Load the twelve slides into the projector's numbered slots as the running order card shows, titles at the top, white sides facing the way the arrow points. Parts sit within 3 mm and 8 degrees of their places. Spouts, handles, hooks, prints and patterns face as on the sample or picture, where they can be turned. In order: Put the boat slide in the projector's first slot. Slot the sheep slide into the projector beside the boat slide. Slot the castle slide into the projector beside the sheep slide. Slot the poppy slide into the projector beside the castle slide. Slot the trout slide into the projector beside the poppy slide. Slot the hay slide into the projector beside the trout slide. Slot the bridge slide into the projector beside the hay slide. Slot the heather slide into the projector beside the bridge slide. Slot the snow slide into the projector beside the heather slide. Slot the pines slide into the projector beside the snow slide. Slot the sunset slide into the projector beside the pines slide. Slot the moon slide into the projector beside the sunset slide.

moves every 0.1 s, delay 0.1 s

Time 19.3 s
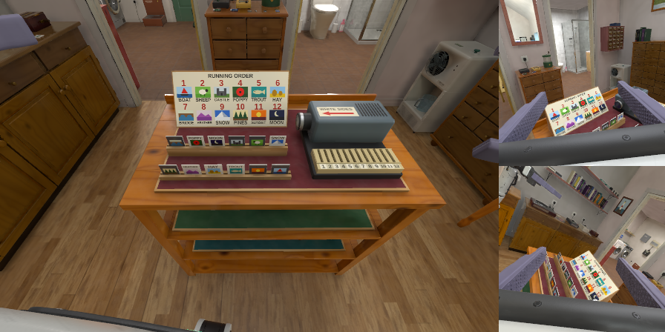C549 R565527300414507550543459580128e608591240 L432516318556507582583493444128e383584250 E508549

hold
B500500498
B500500492
B500500483
B500500474
L501500500 B500500466
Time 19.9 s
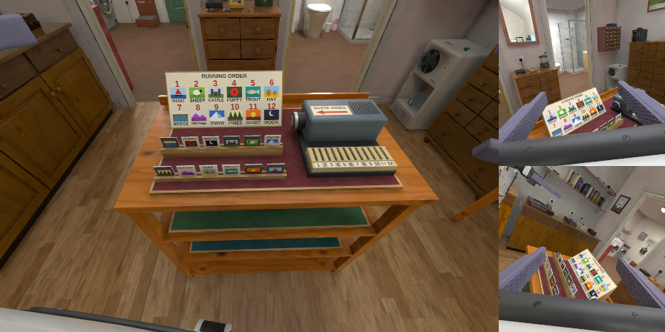C549 R565527300414507550543459580128e608591240 L432516318556507582583493444128e383584250 E508549

B500500459
R501500499 B500500451
L500500501 B500500444
B500500439
L501500500 B500500434
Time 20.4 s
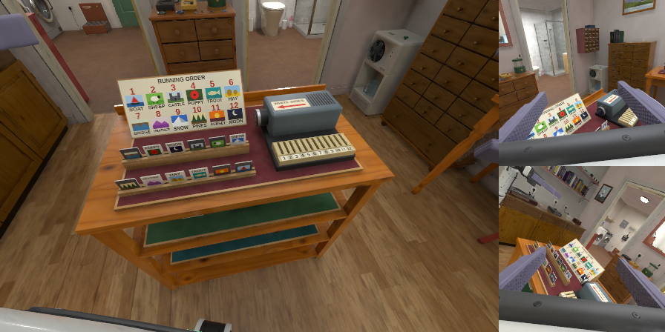C549 R566527300414507550544459580128e608591240 L432516318557507582582493444128e383584250 E508549

B500500429
B500500425
B500500422
R500500500 B500500420
B500500419
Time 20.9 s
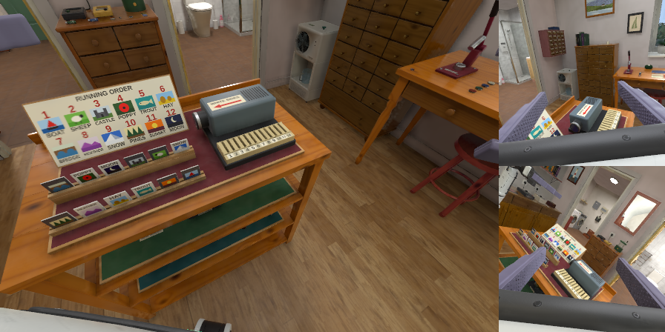C549 R566527300414507550544459580128e608591240 L433516318557507582582493444128e383584250 E508549

B500500419
B500500419
B500500421
B500500424
B500500427
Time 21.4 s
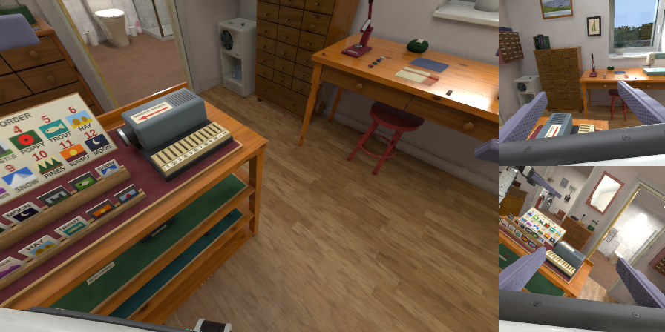C549 R566527300414507550544459580128e608591240 L433516318557507582582493444128e383584250 E508549

B500500430
B500500435
B500500442
L499500500 B500500448
B500500455
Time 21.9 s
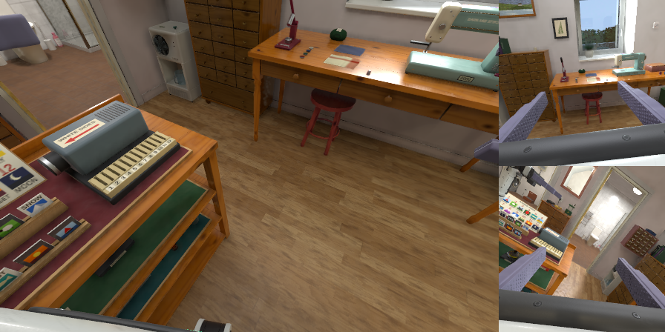C549 R566527300414507550544459580128e608591240 L432516318556507582583493444128e383584250 E508549

B500500462
B500500470
R499500501 B500500478
L499500499 B500500486
hold
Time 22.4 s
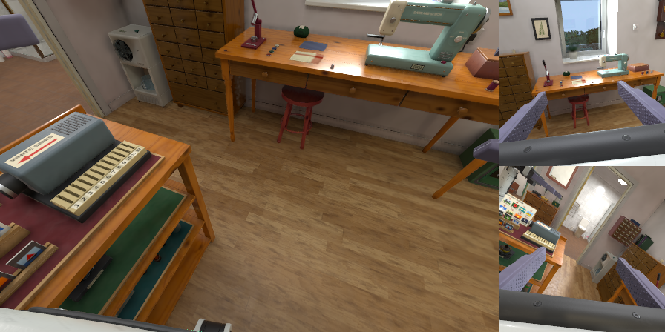C549 R566527300414507550543459580128e608591240 L432516318556507582583493444128e383584250 E508549

B506500499
B516500501
L500501502 B528500500
R500501502 B539500500
B549500500
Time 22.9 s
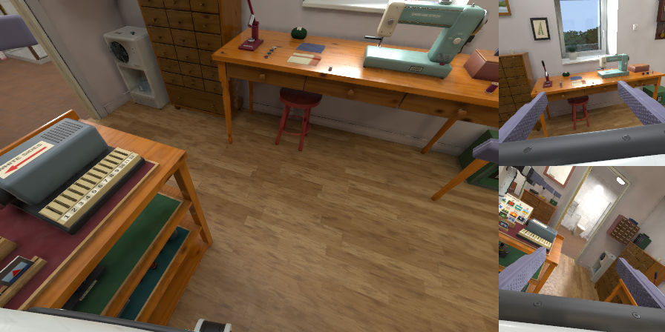C548 R566526300414507550544459580128e608591241 L432516318556507582583493444128e383584251 E508549

B556500500
B561500500
B564500500
B565500500
B564500500
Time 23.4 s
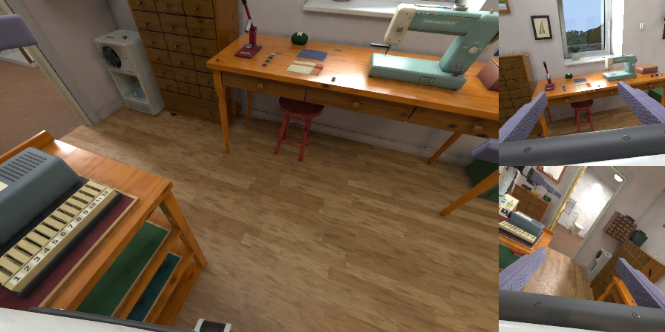C549 R565527300414507550543459580128e608591240 L432516318556507582583493444128e383584250 E508549

B560500500
B555500500
B548500500
B540500500
B530500500
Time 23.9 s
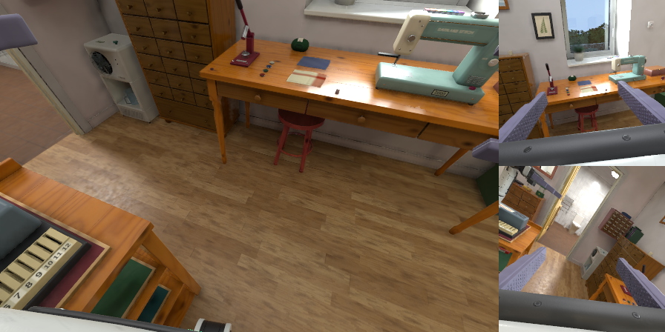C549 R565527300414507550543459580128e608590240 L432516318556507582583493444128e383584250 E508549

B518500500
B507500500
B501500504
B499500512
B499500522
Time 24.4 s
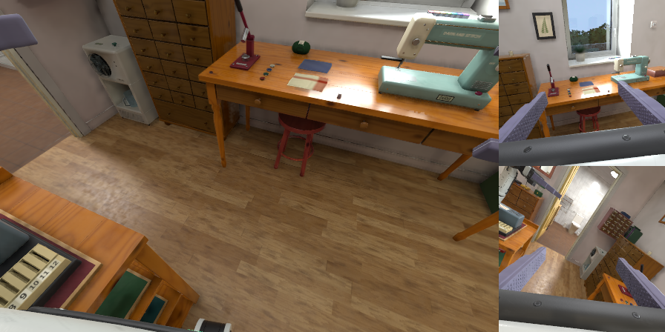C549 R565527300414507550543459580128e608591240 L432516318556507582583493444128e383584250 E508549

B500500531
R499500500 L499500500 B501500539
R499500501 L499500500 B501500547
B500500554
B500500560
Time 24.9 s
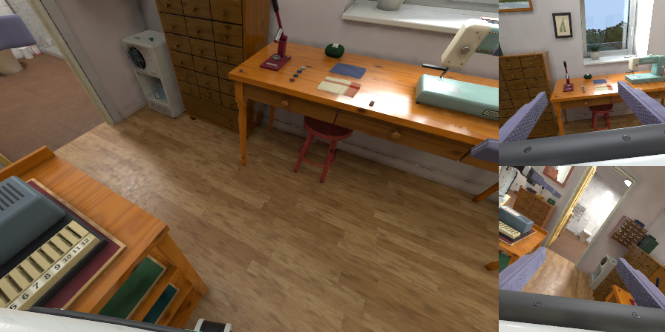C549 R565527300414507550543459580128e608591240 L432516318556507582583493444128e383584250 E508549

B500500566
L500500500 B500500571
B500500574
B500500577
R500500500 L500500500 B500500580
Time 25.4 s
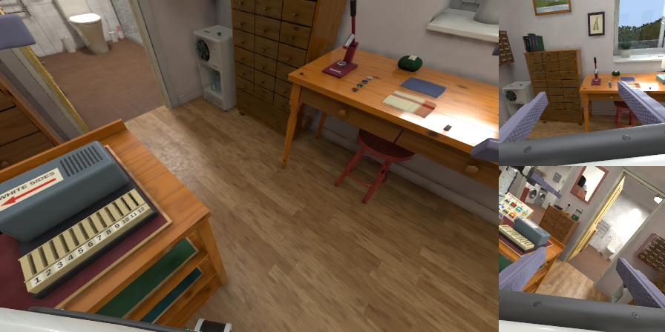C549 R565527300414507550543459580128e608591240 L432516318556507582583493444128e383584250 E508549

B500500581
B500500580
R500500500500500500500 B500500579
L500500500 B500500577
B500500574
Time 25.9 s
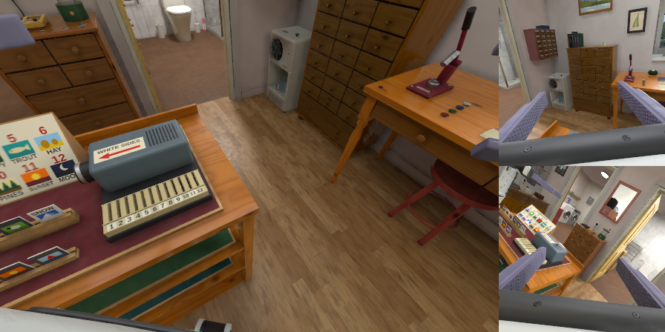C549 R565527300414507550543459580128e608590240 L432516318556507582583493444128e383584250 E508549

B500500570
B500500566
B500500560
B500500553
L501500500 B500500545
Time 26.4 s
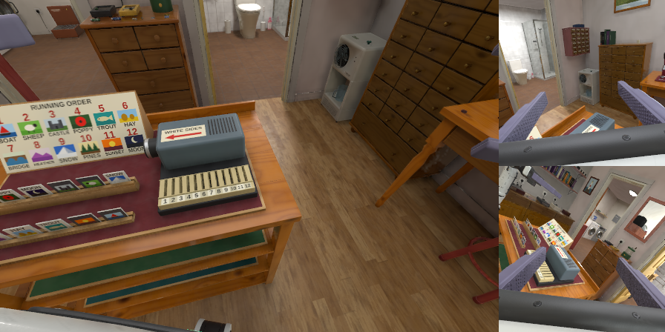C549 R565527300414507550543459580128e608590240 L432516318556507582583493444128e383584250 E508549

B500500537
L501500501 B500500529
R501500499 B500500521
B500500512
L501500500
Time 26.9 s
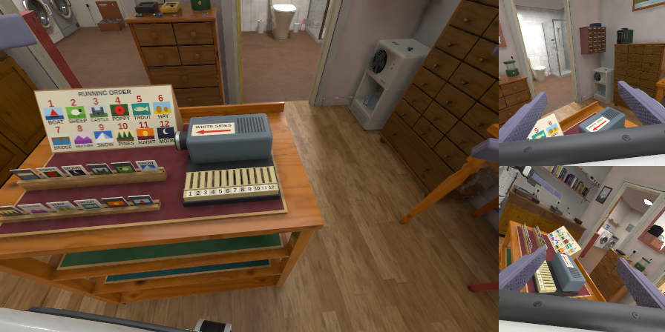C549 R565527300414507550543459580128e608590240 L432516318556507582583493444128e383584250 E508549

R501500500
hold
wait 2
E506500
E527500
E558500
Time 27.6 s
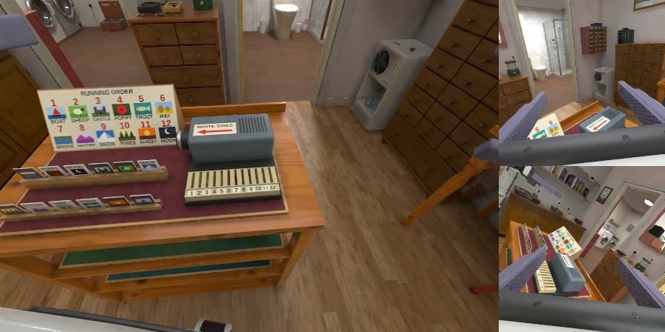C549 R566527299414507551544459580128e608590239 L433516319558507581582493443128e383584252 E509549

E586500
E600500
E592500
E565500
hold
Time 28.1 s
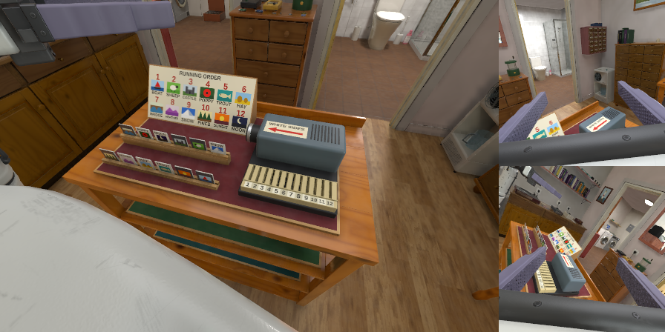C549 R590527264445507583574459553128e601590192 L478516339587507549549493413128e404584300 E534549

hold
hold
hold
hold
hold
L501504500500501502460
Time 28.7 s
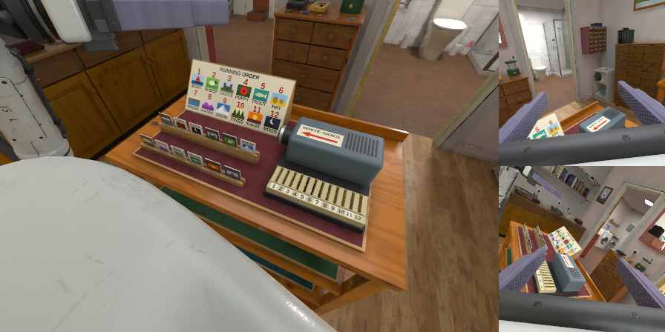C549 R592527257452507587578459547128e598590184 L487516341591507542542493410128e410584308 E539549

L501510499500503504460
L502519498501506506460
L504527497501509509500
L505534497501510513500
L504538497501511515460
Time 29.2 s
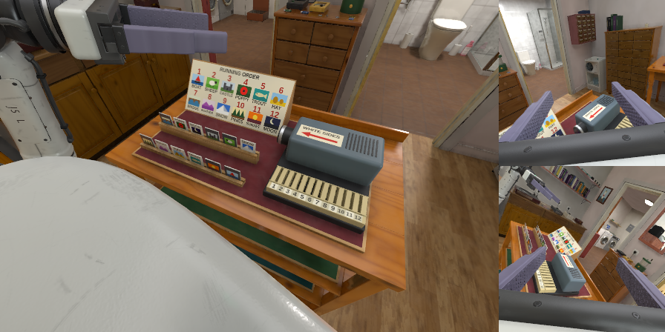C549 R592527257452507587578459547128e598590184 L489528340593520530531499405088e410586306 E539549

L504540497501512515460
L504540497501512515460
L503540496501512515470
L502540496501512515500
L502540497501512515500
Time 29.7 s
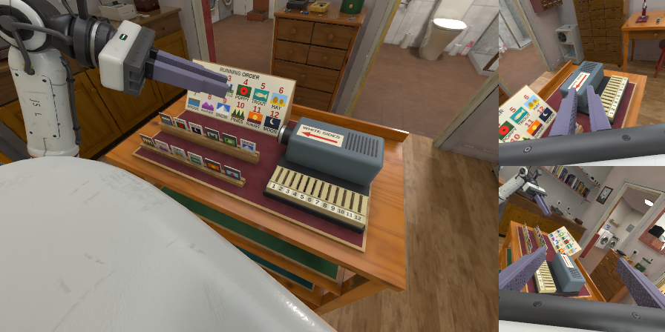C549 R592527257452507587578459547128e598590184 L490550338589546509507507400018e407585304 E539549

L502540497501512516500
L501539497501512516500
L500539497501512515500
L500539498501512515500
L500539498501512515500
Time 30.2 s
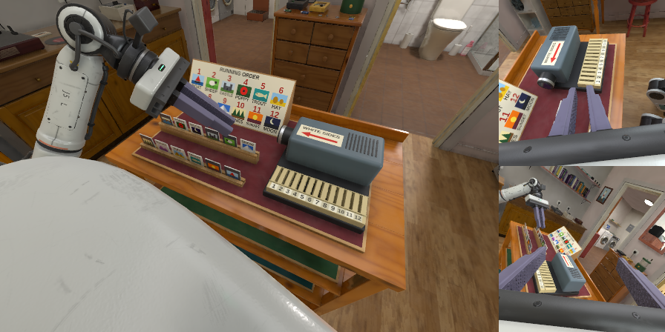C549 R592527257452507587578459547128e598590184 L491571336572569491481507402018e403578307 E539549

L500539498502512515500
L499538498502512514500
L498534498501510513500
L498528499501509511500
L499520500501506508500
